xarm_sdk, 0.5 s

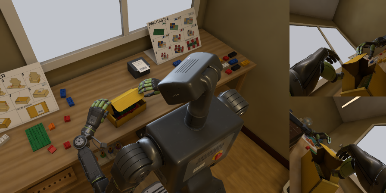R 487 -103 140, 44 74 -51, 1 57 82, 49, tips 15 15 125, 21 80 126, 4 78 125, -12 80 122, -27 82 109. L 481 119 166, 53 -76 -36, -14 34 -93, 45, tips 15 -17 124, 21 -77 125, 4 -77 125, -13 -78 122, -28 -80 109. Base. Camera -266 377 1082, 57 -37 -73, -55 -84 0
right.set_servo_cartesian([486.7, -103.5, 139.9, 121.8, 14.0, 158.1])
right.set_gripper_position(437)
right.move_thumb(15.1, 14.6, 124.5)
right.move_index(21.2, 79.7, 125.6)
right.move_middle(4.4, 78.2, 125.2)
right.move_ring(-12.4, 79.7, 121.9)
right.move_little(-27.3, 81.9, 109.1)
left.set_servo_cartesian([481.2, 118.6, 165.7, -111.5, 4.2, -146.7])
left.set_gripper_position(399)
left.move_thumb(14.9, -16.7, 124.2)
left.move_index(21.0, -76.8, 125.4)
left.move_middle(4.1, -76.9, 125.3)
left.move_ring(-12.6, -78.0, 121.7)
left.move_little(-27.6, -79.7, 109.2)
base.move(0.0, 0.0, 0.0)

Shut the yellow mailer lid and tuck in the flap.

right.set_servo_cartesian([488.3, -104.1, 138.1, 122.2, 13.8, 158.0])
right.set_gripper_position(420)
right.move_thumb(15.3, 14.8, 124.5)
right.move_index(21.2, 79.5, 125.5)
right.move_middle(3.9, 75.2, 124.0)
right.move_ring(-12.4, 79.4, 121.9)
right.move_little(-27.4, 81.5, 109.0)
left.set_servo_cartesian([478.4, 105.8, 183.5, -130.8, -2.1, -143.2])
left.set_gripper_position(401)
left.move_thumb(15.0, -16.4, 124.3)
left.move_index(21.0, -76.9, 125.3)
left.move_middle(4.1, -76.8, 125.2)
left.move_ring(-12.6, -78.6, 121.6)
left.move_little(-27.5, -80.0, 109.2)
base.move(0.0, 0.1, 0.0)
